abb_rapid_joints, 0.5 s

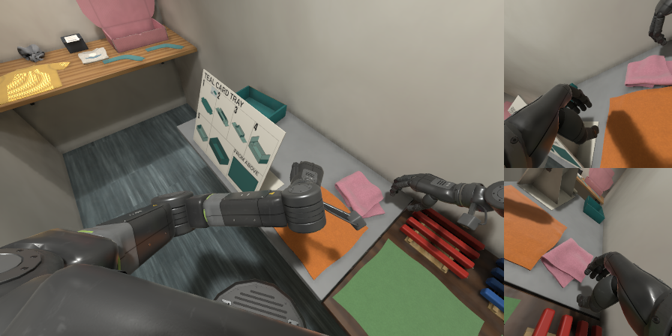R joints 46 68 -64 85 112 -39 -54, 480 -362 878, 10 10 -99, 67 73 14, 43, tips 15 18 124, 21 76 125, 4 76 125, -13 77 121, -27 78 109. L joints 40 8 -70 116 -9 -101 60, 402 -54 953, 28 4 -96, -95 15 -27, 40, tips 15 -19 124, 21 -74 125, 4 -75 125, -13 -75 121, -27 -76 109. Torso joints 359. Base. Head 14 52. Camera 67 15 1443, 59 15 -79, 24 -97 0
T_ROB_R: MoveAbsJ [46.4,68.1,-64.0,84.5,112.5,-39.1,-54.1], vmax, fine, tool0;
T_ROB_R: g_MoveTo 42.8;
T_ROB_R: Set_thumb [15.0,17.9,124.4];
T_ROB_R: Set_index [20.9,75.8,125.1];
T_ROB_R: Set_middle [3.8,75.7,125.1];
T_ROB_R: Set_ring [-12.7,76.9,121.4];
T_ROB_R: Set_little [-27.5,78.4,109.4];
T_ROB_L: MoveAbsJ [40.3,7.6,-70.4,115.8,-8.7,-101.0,59.6], vmax, fine, tool0;
T_ROB_L: g_MoveTo 39.8;
T_ROB_L: Set_thumb [14.8,-19.5,124.3];
T_ROB_L: Set_index [21.0,-73.9,125.4];
T_ROB_L: Set_middle [4.0,-74.7,125.4];
T_ROB_L: Set_ring [-12.7,-75.2,121.4];
T_ROB_L: Set_little [-27.4,-76.4,109.0];
Set_torso [358.7];
Set_base [0.0,0.0,0.0];
Set_head [14.1,52.1];

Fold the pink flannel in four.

T_ROB_R: MoveAbsJ [47.0,59.9,-62.6,76.9,116.1,-43.3,-70.8], vmax, fine, tool0;
T_ROB_R: g_MoveTo 53.4;
T_ROB_R: Set_thumb [14.9,11.4,124.4];
T_ROB_R: Set_index [20.9,82.2,125.1];
T_ROB_R: Set_middle [3.8,82.5,125.1];
T_ROB_R: Set_ring [-12.7,82.6,121.4];
T_ROB_R: Set_little [-27.5,84.1,109.5];
T_ROB_L: MoveAbsJ [40.4,7.5,-70.4,115.8,-8.7,-101.1,59.5], vmax, fine, tool0;
T_ROB_L: g_MoveTo 39.6;
T_ROB_L: Set_thumb [15.0,-19.9,124.3];
T_ROB_L: Set_index [21.0,-74.0,125.4];
T_ROB_L: Set_middle [4.0,-74.3,125.3];
T_ROB_L: Set_ring [-12.6,-75.3,121.4];
T_ROB_L: Set_little [-27.4,-76.5,109.0];
Set_base [-0.2,-0.1,0.0];
